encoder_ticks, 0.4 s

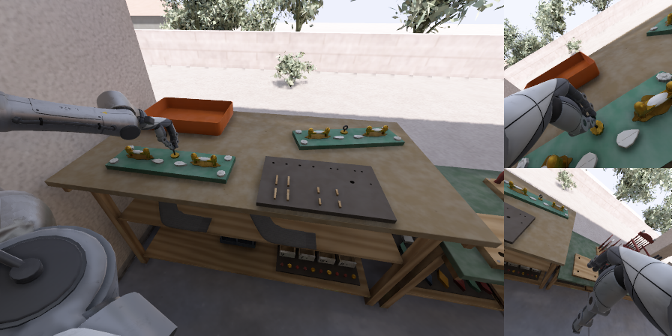R joints 15 136 -14 127 110 -36 35, 501 -452 254, 0 0 -100, 100 0 0, 104, tips 9 -10 133, 25 112 135, 7 113 135, -11 113 131. L joints 79 111 -103 110 77 -24 46, 543 627 70, 11 -13 -99, -96 -26 -7, 0, tips 18 -45 133, 26 -59 135, 6 -57 135, -11 -47 60. Torso joints 571. Base. Head 29 39. Camera 126 42 482, 68 38 -62, 49 -87 0
2220,3600,1894,3490,3297,1636,2449,104,9,-10,133,25,112,135,7,113,135,-11,113,131,2946,3316,874,3301,2921,1779,2570,0,18,-45,133,26,-59,135,6,-57,135,-11,-47,60,571,0,0,2048,2383,2488

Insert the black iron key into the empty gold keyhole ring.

2218,3600,1897,3489,3298,1634,2450,104,9,-10,133,25,112,135,7,113,135,-11,113,131,2940,3311,868,3299,2913,1787,2577,0,13,-61,128,24,-50,131,6,-47,131,-11,-47,60,571,0,0,2048,2381,2488
